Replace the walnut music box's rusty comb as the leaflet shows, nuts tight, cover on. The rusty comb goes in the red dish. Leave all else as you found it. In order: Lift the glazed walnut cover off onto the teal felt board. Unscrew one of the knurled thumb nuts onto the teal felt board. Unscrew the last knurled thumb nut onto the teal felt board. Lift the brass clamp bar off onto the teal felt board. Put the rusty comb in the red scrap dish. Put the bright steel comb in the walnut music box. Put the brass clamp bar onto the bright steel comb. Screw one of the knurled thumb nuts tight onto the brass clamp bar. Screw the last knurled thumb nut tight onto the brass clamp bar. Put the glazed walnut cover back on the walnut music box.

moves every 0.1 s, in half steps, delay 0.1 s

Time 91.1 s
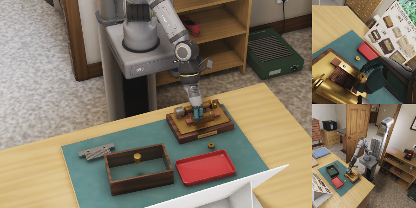C541 R525783568501599517497517401029t512519604i520560605m505560605e485687637

R498494496497664504500e571538469
R498498500499664504500
R498500502499664504500
R499502504501664504500
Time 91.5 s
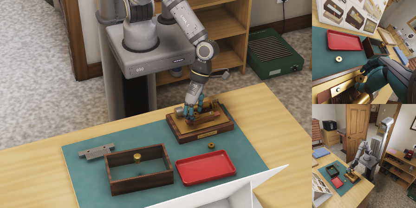C541 R525782567513599509422516440029t512519604i520560605m505560605e495693631

R501504506502662504500
R501504506502662504500e533584443
R502504504502656502500t500502500i500498500m500497500
R500502502502636502500t500504500i500496500m500495500
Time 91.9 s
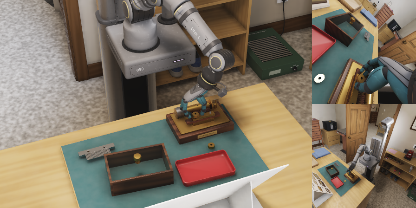C541 R525783567515599498402515512029t512519604i520560605m505560605e501702625

R500500502502610502500
R498500502502570502500t500504500i500496500m500495500
R500498502502538500500t500503500i500496500m500500499
R500500500i500499500m500497499
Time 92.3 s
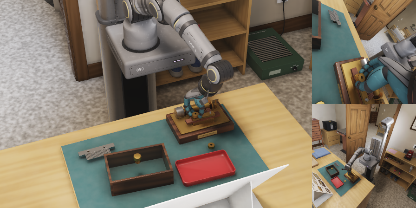C541 R525783567510599491429514569021t513522604i520556605m505556606e502711619

Rt502515495i499493498m500491496
Rt503525489i498488495m500486494
Rt502520493i499490497m500489496
Rt501520492i498490497m500488495
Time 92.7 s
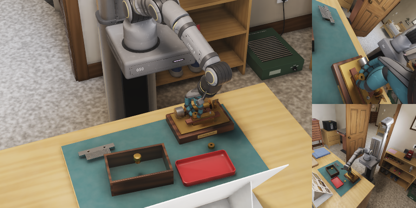C541 R526783567510599491434513574014t514527603i520554604m505554605e501712619

hold
R500498500t501518492i498492497m499489495
Rt501516494m499490496
Rt500514495i499493498m499491497
Rt500513495
Rt500515495
Rt500513496i499493498
Rm500492497
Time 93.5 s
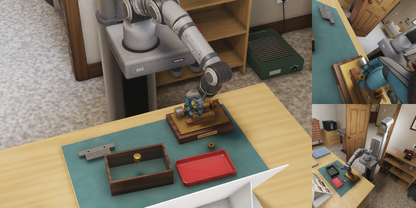C541 R525783567510599491433513573015t513526604i520554605m505554605e501712619

hold
R500498500498488500500t500512496i499494498
R500498500498464500500
R500498500498430500500t500513495
R500498500498392500500t500517494i499492498m500490496
R500498498498362500500t500520492i499490497m500488495e489434542
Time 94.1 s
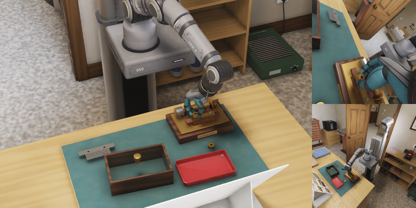C541 R526783567511599491423514563015t514527604i520554605m505554605e502710620

R500498498498346502500t501523490i499488496m500487494
R500498498500340502500t501525489i498486495m499485493
R500498498500338502500t501524490i498487496m499486494
R500498498500340502500t501522491i498489497e448432551
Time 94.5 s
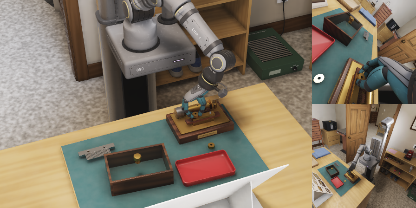C541 R526783568514599501401514492014t513527603i520553604m505554604e500700627

R502498498500344500500t501521492i499491498m501489496
R502498500500350500500t500518494i499493498m501490497
R502498500500358500500t500514495i499495498m501492497
R502498500500368500500t499510497i499497499m500494498
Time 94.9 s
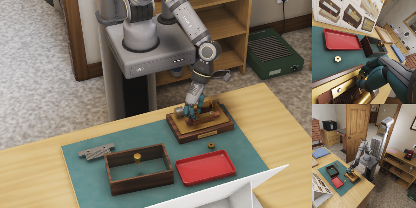C541 R526783568507599512448514416014t512526604i520552605m505553605e490689636

R502498500500376500500t499507498i499499500m500495498
R502498500498386500500t499506499m500496499
R500500500500392500500e428504485
R500500500500398500500t499504499i500499500m500497499
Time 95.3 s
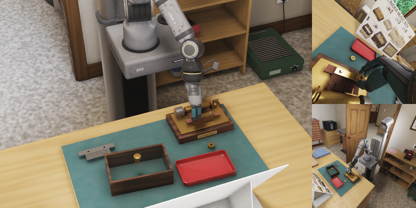C541 R526783568499599514504514401016t512525604i520554605m505554605e484686637

R500502500500400500500
R500500500500400498500t500503499
R500500500500396498500t500504499e380574443
R500498500500390498500t500507498i500497499m500495498
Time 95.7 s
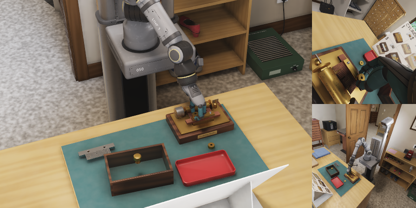C541 R526783568490599511560515422016t512525604i520554605m505554605e466692630

R500498500502382498500t500510497i499496499m500494498
R500496500502372498500t501512497
R500498500502362498500t501513496i499496499m500494498
R498498500502354498500
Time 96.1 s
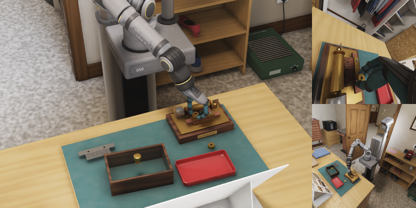C541 R526783568486599504592515464015t512525604i520553605m505553605e454705623

R498500500502348498500t500511497m500495498
R500500502502342500500t499509497i500497498m500496498e569590443
R500500502502338500500t498508498i499496499
R498500502502336502500t497507498i499496499m500496499
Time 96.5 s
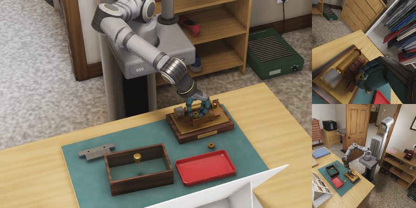C541 R525783567488599491585515550015t514526604i520554605m505553605e459725611

R498500502502336502500t497509497i499495499m500495498
R498500502502348504500t497511497i499493498m500494498
R498500502502372504500t498510497
R500500502502408504500t498509497
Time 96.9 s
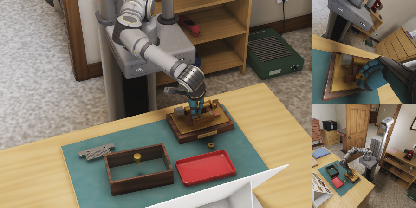C541 R525783567499599485519515597015t513527604i520555605m505554605e476729608

R500500500502446504500t498508497i499494498
Rt499504499i499497499m500497499
R500498500t500501500i500501500m500501500
R500498500498496502500t500499500i500501500
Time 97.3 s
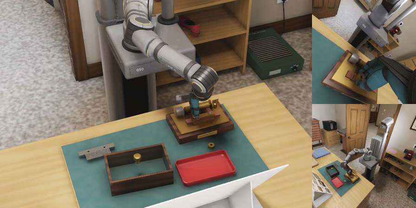C541 R526783567502599487489514598015t513526604i520554605m505553605e480729608

Rt500499500i500502500m500502500
Rt500498500i500502500m500502500
Rt500497500i500503500m500503500
Rt500495500i500504500m500505500
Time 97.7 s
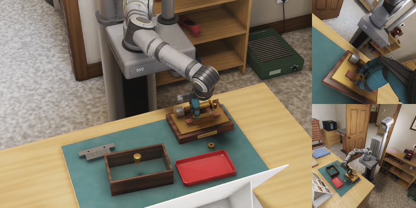C541 R526783567502599486487514598019t514524604i521557605m505556605e481729608

Rt499495500i500503500m500504500
hold
hold
R498498500500512500500
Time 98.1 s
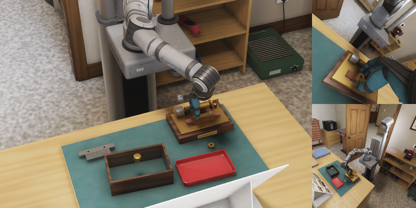C541 R526783567502599486487514598028t513520604i521560605m505560605e481729608

R500498500500536500500e478506499
R500496500500572500500
R500496500500608498500
R500496500500636498500
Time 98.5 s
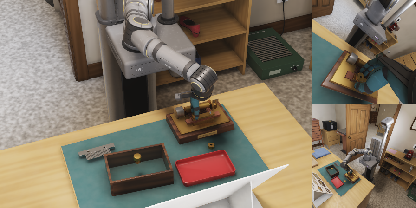C541 R526783567498599485509515599029t513519604i521561605m505560605e476729608

R500496500500652498500e388474520
R500496500502660498500
R500496500501664496500
R500496500501664496500
